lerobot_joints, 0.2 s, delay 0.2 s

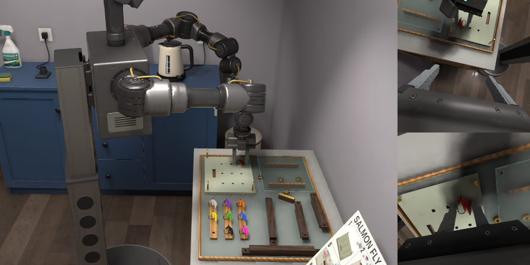R joints 85 5 -113 84 -67 -3 98, 509 -60 857, 1 -1 -100, 95 -30 1, 36. L joints 93 33 -106 95 -56 19 50, 528 148 972, -12 -43 -90, -96 27 0, 110. Torso joints 793. Base. Camera -81 -1517 1850, 24 84 -48, 96 -26 1
{"right_j1.pos": 85.4, "right_j2.pos": 4.6, "right_j3.pos": -112.7, "right_j4.pos": 84.4, "right_j5.pos": -67.3, "right_j6.pos": -2.8, "right_j7.pos": 97.7, "right_grip.pos": 33, "left_j1.pos": 93.2, "left_j2.pos": 33.2, "left_j3.pos": -105.9, "left_j4.pos": 95.2, "left_j5.pos": -55.8, "left_j6.pos": 19.1, "left_j7.pos": 50.0, "left_grip.pos": 100, "t1.pos": 793.5, "forward.pos": 0.0, "left.pos": 0.0, "turn_left.pos": 0.0}

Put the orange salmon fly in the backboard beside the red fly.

{"right_j1.pos": 86.7, "right_j2.pos": 5.3, "right_j3.pos": -111.7, "right_j4.pos": 86.3, "right_j5.pos": -68.5, "right_j6.pos": -2.4, "right_j7.pos": 98.8, "right_grip.pos": 33, "left_j1.pos": 93.2, "left_j2.pos": 33.2, "left_j3.pos": -105.9, "left_j4.pos": 95.2, "left_j5.pos": -55.8, "left_j6.pos": 19.1, "left_j7.pos": 50.0, "left_grip.pos": 100, "t1.pos": 793.5, "forward.pos": 0.0, "left.pos": 0.0, "turn_left.pos": 0.0}
